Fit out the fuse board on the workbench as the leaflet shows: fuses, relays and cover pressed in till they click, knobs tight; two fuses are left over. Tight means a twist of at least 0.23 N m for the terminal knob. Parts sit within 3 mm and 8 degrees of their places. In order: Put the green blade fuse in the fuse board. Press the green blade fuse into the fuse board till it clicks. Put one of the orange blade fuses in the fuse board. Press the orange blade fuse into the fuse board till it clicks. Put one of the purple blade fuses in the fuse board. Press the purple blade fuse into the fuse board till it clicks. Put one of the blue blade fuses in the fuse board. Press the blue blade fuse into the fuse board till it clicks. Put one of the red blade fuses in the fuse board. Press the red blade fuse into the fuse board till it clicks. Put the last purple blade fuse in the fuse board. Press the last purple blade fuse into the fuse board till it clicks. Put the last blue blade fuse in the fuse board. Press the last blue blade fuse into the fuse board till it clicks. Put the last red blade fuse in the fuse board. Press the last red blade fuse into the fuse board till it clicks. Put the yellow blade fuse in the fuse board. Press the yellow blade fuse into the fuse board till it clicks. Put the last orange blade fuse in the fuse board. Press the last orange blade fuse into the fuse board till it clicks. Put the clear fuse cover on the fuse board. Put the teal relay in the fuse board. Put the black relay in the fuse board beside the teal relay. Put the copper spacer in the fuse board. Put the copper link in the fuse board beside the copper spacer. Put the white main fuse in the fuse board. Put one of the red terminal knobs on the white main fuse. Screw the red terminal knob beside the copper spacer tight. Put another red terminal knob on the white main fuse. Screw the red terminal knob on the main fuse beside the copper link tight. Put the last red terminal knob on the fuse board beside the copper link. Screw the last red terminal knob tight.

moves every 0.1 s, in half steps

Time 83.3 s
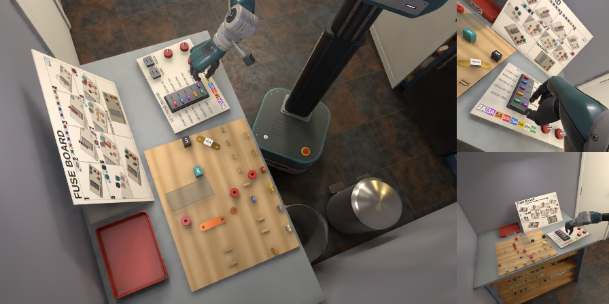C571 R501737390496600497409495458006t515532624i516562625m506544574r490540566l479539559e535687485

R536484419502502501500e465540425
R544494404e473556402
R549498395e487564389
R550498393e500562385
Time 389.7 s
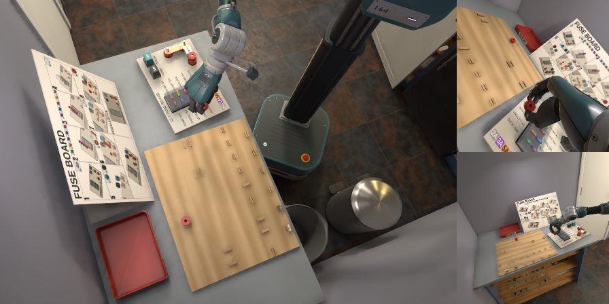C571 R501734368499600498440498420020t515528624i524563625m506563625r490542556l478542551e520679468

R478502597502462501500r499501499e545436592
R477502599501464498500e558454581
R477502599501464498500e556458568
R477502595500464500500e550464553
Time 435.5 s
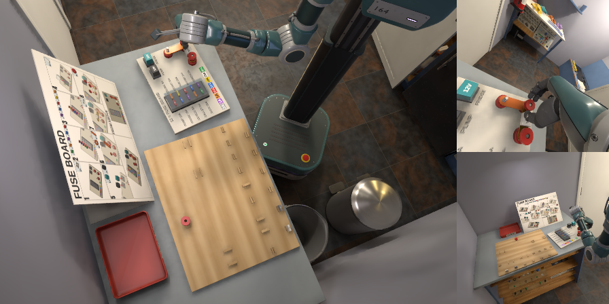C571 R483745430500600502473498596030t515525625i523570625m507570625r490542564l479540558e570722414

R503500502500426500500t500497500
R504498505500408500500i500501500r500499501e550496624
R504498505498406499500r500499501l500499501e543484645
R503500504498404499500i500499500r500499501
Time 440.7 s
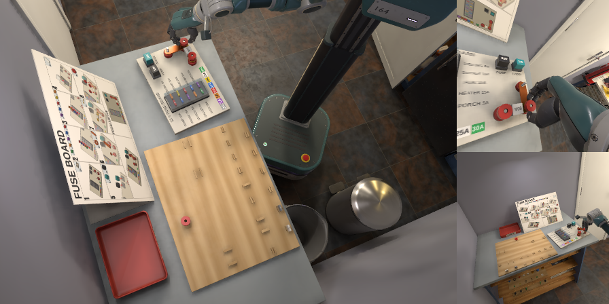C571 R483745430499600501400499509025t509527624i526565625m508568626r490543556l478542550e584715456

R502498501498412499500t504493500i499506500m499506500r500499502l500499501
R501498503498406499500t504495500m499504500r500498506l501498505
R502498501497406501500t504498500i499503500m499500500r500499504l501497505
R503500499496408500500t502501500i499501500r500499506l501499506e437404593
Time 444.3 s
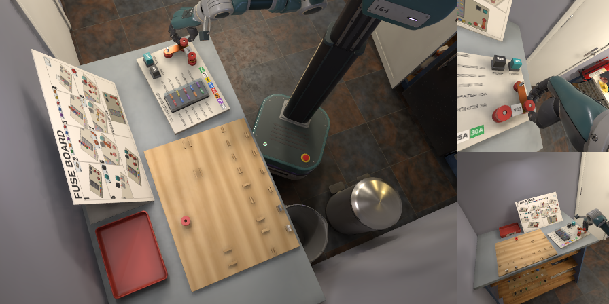C571 R483745430498600501402498521020t506530623i523564625m508565625r490543556l478542551e585715455

R503498495498468499500t500498500m501502500
R504498497500430500500t501498499i499502499m500502499
R502498501500410500500t502493500i499505500m500505499r500500501l500499501
R502498501498406499500t505493501i500508500m499506499r500499502l500500503
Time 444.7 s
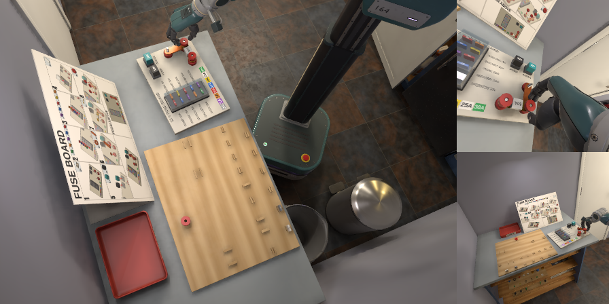C571 R483744430499600500404499472030t507525623i523568625m508569625r490542557l478541552e582706471

R502498501498406499500t506496501i501506500m499504500r500498506l500499504
R501498498497412501500t506499501i501501500m499500500r500499504e435406587
R499498497497444501500t504501501m499499501l501498504
Rr500500502
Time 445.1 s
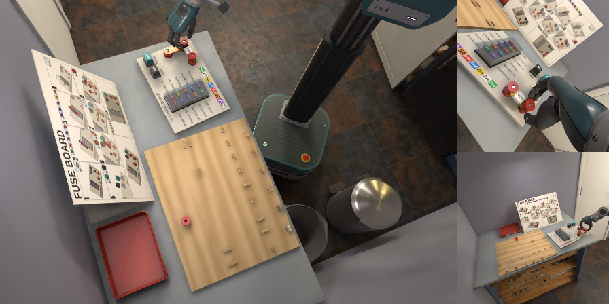C571 R483744430499600499428499430034t514522624i524571625m507571625r490541561l478540557e571689488

R504498497498496499500l501499503
R504498497t501500500r500500502
Rr500500502l500500502
Rr500500502
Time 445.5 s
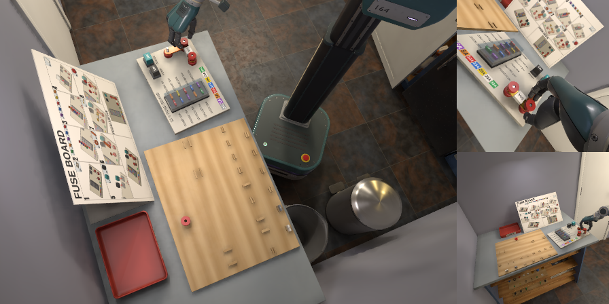C571 R483744430499600499429498430034t515523624i524571625m507571626r490540564l479539559e571688489

Rr500500502
hold
Rt500505500i500495500m500494500
Rt500511500i500490500m500488500e500512491
R501500498t500511500i500489500
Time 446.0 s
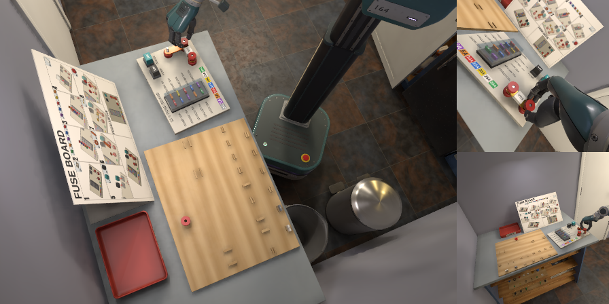C571 R483744430499600498429498430022t515528625i524565626m507565626r490541566l478539560e571689488

Rt501508498i499497499m500496498r500500499l500500499
Rt503524490i498492496m499490493r500500497l501500497
R501502498t505537482i497484493m499483490
Rt504535484r500500497l501501497
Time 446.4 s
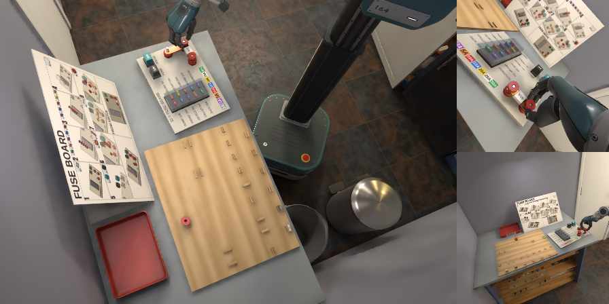C571 R483744430499600499429498430019t516531624i523565625m506565625r490540563l479539557e572690488

Rt503526490i498488496m499487494r500500497l501500497
Rt502525490l500500498
Rt503527489i498487496m499486494r500500497l500500498
Rt503531486i498485495m500485493l500500498
Rt504535483i498483494m500483492r500501497l500501498
Rt504536481i498482493m500482491l500501498
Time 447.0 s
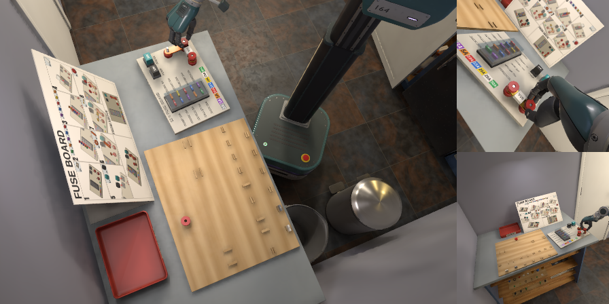C571 R483744430499600499429498430019t515531624i524564625m506565625r490541558l479540553e572690488

Rt504536482
R500498496500514500500r499501499l500501499
R500500496502540501500e530540466
R500500496502560501500
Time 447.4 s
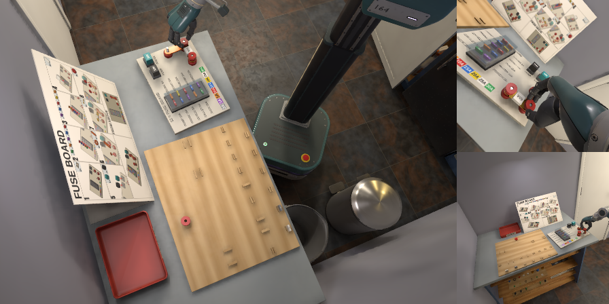C571 R483744430499600499417498444019t512531623i525563624m508565625r490542557l478541552e575694485

R500502496502566501500i497484494r500501499l500501499
R498502499502568501500
R497500501502568501500t513536482m497480491
R497500501502568501500
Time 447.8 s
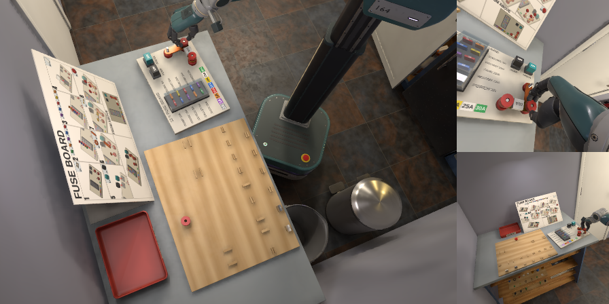C571 R484745429498600499401498487016t505532622i525560623m507566625r490543556l478542551e583707470

R499502502503568499500t518536482i496488495m497479490
R499500502503556499500t520536482
R502500501500530500500
Rt521535482i496484493m500483492
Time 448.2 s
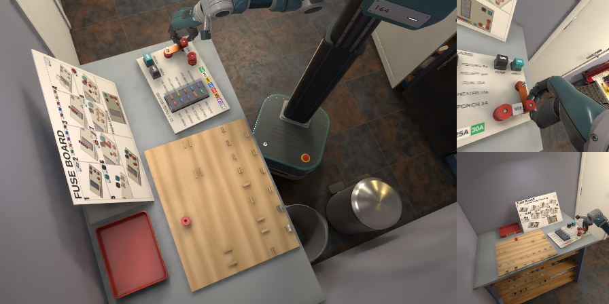C571 R483745430498600500402498517015t505533622i524563624m506563624r490543556l478542551e585715456

hold
hold
R501500494500504500500t511519494i499490497m499491497
R500498488500506500500t495499500i501498500m499503501
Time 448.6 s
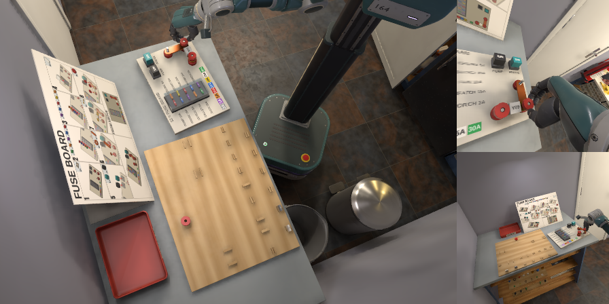C571 R484745432498600500402498519015t509533622i523566624m506559623r490543556l478542551e585715456

R498496487500508500500i501499500m499505501
R500496488500502500500t497498500i501500500m500505501
R501496494500468500500t500499499i501501499m500504500
R501498498500430500500t502498500i500502500m500503500
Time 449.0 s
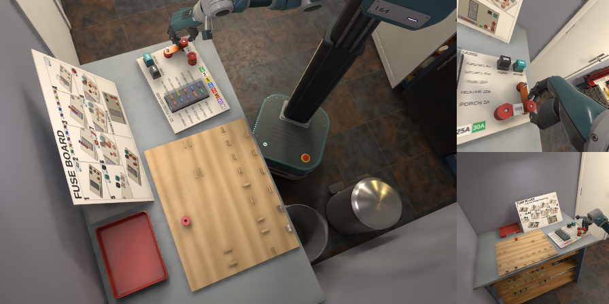C571 R483745429498600500400498505023t504528622i524566624m506567624r490543556l478542551e585714457

R501498503500410500500t506494501i500505501m500505500r500500503l501498502
R501500503498406499500t510493502m501505501r500499504l500499503
R502500501498406499500t509495502m501502501r500498507l501498506e442404612
R502498501498412499500t505499501i499501500l500499504
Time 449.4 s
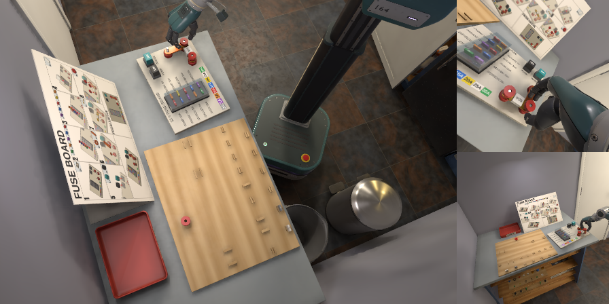C571 R483744430499600500418499442034t514522624i524570625m507571625r490541562l478540556e577697482

R503496499497444501500r500500504
Rr500500502l500500502
Rr500500502
hold
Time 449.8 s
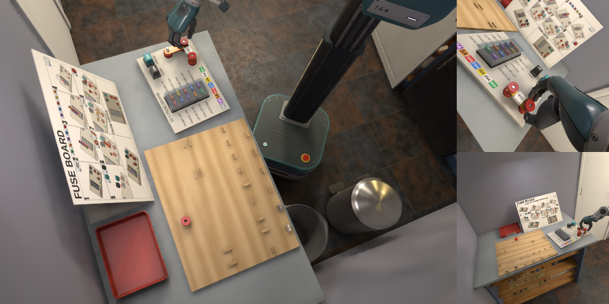C571 R483744430498600499429498430033t514523624i523571625m507571625r490541565l478540558e571689488

Rt501500500r500500502l501500501
hold
R499500497t501502500i500498500m500497500l500499501
R499500497501498498500t500508500i500492500m500491500e495508493
